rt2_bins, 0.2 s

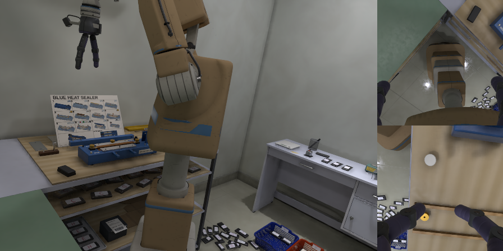R 46 -600 163, 0 0 -100, 77 -64 0, 37, tips 0 -27 146, 0 26 147. L 340 59 524, 0 0 -100, 0 -100 0, 126, tips 0 75 146, 0 -74 147. Base. Camera -15 945 600, -1 -97 -25, -99 -3 15

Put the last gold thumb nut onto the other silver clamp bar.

0 94 110 117 128 128 120 180 128 128 128 128 128 128 128 128 128 128 128 128 0 128 128 128 128 128 128 128 128 128
